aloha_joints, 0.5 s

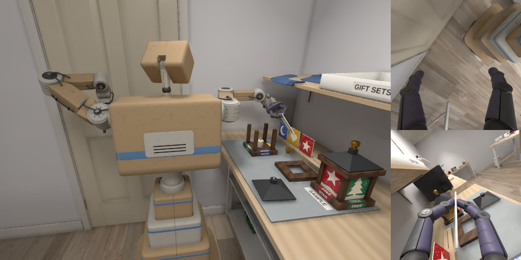R joints 96 7 90 97 30 86 64, 59 -558 256, -98 18 -7, 19 81 -55, 0, tips 0 -8 145, 0 6 146. L joints 143 57 -113 138 -83 31 -148, 274 330 128, -1 0 -100, -72 -70 1, 126, tips 0 75 146, 0 -74 147. Torso joints 387. Base. Camera -814 -12 543, 93 -12 -36, -13 -99 -1
[2.490, 0.988, -1.975, 2.415, -1.457, 0.549, -2.580, 1.00, 0.000, 0.075, 0.146, 0.000, -0.074, 0.147, 1.676, 0.117, 1.572, 1.694, 0.522, 1.507, 1.116, 0.00, 0.000, -0.008, 0.145, 0.000, 0.006, 0.146, 0.387, 0.000, 0.000, 0.000]

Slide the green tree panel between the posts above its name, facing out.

[2.491, 0.991, -1.975, 2.417, -1.457, 0.550, -2.579, 1.00, 0.000, 0.075, 0.146, 0.000, -0.074, 0.147, 2.052, -0.229, 1.664, 1.772, 0.679, 1.680, 0.954, 0.00, 0.000, 0.008, 0.138, 0.000, -0.016, 0.133, 0.387, 0.000, 0.000, 0.000]
